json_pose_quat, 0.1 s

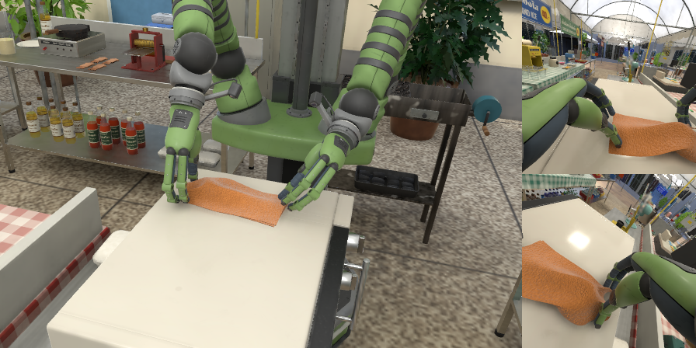R 731 -84 287, -3 0 -100, 100 4 -3, 54, tips 15 3 146, 23 71 143, 6 73 144. L 712 107 294, 43 -55 -71, -90 -35 -27, 41, tips 15 -13 147, 23 -68 144, 6 -68 144. Camera 1397 217 722, -85 -20 -48, -26 97 5
{"right": {"position": [0.731, -0.084, 0.287], "rotation": [0.012, -0.693, -0.720, 0.010], "gripper": 0.054, "thumb": [0.015, 0.003, 0.146], "index": [0.023, 0.071, 0.143], "middle": [0.006, 0.073, 0.144]}, "left": {"position": [0.712, 0.107, 0.294], "rotation": [0.095, 0.736, -0.561, 0.367], "gripper": 0.041, "thumb": [0.015, -0.013, 0.147], "index": [0.023, -0.068, 0.144], "middle": [0.006, -0.068, 0.144]}}

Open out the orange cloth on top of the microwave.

{"right": {"position": [0.733, -0.089, 0.311], "rotation": [0.019, -0.693, -0.720, 0.005], "gripper": 0.051, "thumb": [0.015, 0.006, 0.147], "index": [0.023, 0.068, 0.144], "middle": [0.006, 0.071, 0.144]}, "left": {"position": [0.711, 0.107, 0.290], "rotation": [0.093, 0.736, -0.563, 0.365], "gripper": 0.042, "thumb": [0.012, -0.011, 0.146]}}
